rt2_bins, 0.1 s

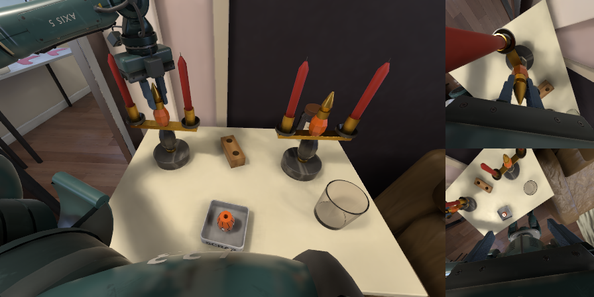R 351 -34 492, 0 0 -100, 0 -100 0, 110. L 409 368 210, 0 -1 -100, 94 -33 0, 24. Base. Head 26 45. Camera 103 35 456, 64 31 -70, 43 -90 0

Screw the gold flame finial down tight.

0 128 128 128 128 128 128 0 128 128 126 128 128 125 225 128 128 128 128 128
